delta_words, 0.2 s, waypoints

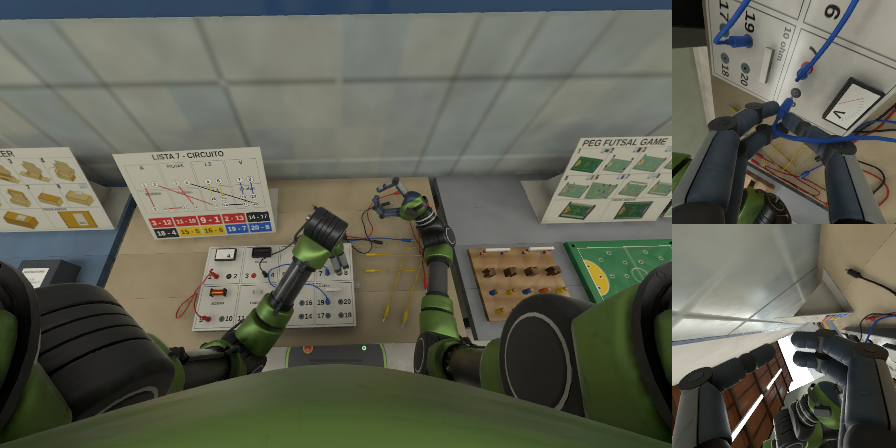R 117 646 446, -91 0 40, -20 86 -46, 15, tips 0 -17 130, 12 15 131, -12 16 131. L 14 724 251, 24 93 -28, -25 34 91, 0, tips 0 7 144, 12 -13 148, -12 -1 143. Base. Head 0 62. Camera 825, 0 88 47, 100 0 0

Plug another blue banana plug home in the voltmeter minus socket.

R right 0 tipright 1 close 1t500500500i500500500m500500500 L right 1 down 23 tipaway 1t500490495i500515494m500501500 B500499500
